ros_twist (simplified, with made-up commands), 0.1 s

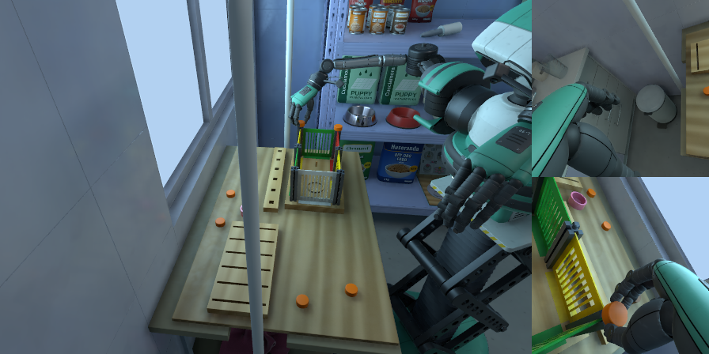R 322 -582 189, 4 -3 -100, 96 27 3, 24, tips 15 27 125, 23 66 125, 6 66 126, -10 42 56, -22 42 51. L 348 200 418, 0 0 -100, -98 -18 0, 96, tips 15 12 123, 21 -106 124, 4 -106 125, -13 -107 122, -28 -104 102. Base. Camera 757 485 754, -21 -78 -59, -96 27 -1

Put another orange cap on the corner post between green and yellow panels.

right_twist: {linear: {x: -0.001, y: 0.001, z: -0.025}, angular: {x: 0.00, y: 0.00, z: 0.00}}
right_gripper: {position: 0.009}
right_thumb: {thumb_x: 0.000, thumb_y: 0.000, thumb_z: 0.000}
right_index: {index_x: 0.000, index_y: 0.000, index_z: 0.000}
right_middle: {middle_x: 0.000, middle_y: 0.000, middle_z: 0.000}
right_ring: {ring_x: 0.000, ring_y: 0.000, ring_z: 0.000}
right_little: {little_x: 0.000, little_y: 0.000, little_z: 0.000}
left_twist: {linear: {x: 0.000, y: 0.000, z: 0.000}, angular: {x: 0.00, y: 0.00, z: 0.00}}
left_gripper: {position: 0.096}
left_thumb: {thumb_x: 0.000, thumb_y: 0.000, thumb_z: 0.000}
left_index: {index_x: 0.000, index_y: 0.000, index_z: 0.000}
left_middle: {middle_x: 0.000, middle_y: 0.000, middle_z: 0.000}
left_ring: {ring_x: 0.000, ring_y: 0.000, ring_z: 0.000}
left_little: {little_x: 0.000, little_y: 0.000, little_z: 0.000}
cmd_vel: {linear: {x: 0.000, y: 0.000}, angular: {z: 0.00}}
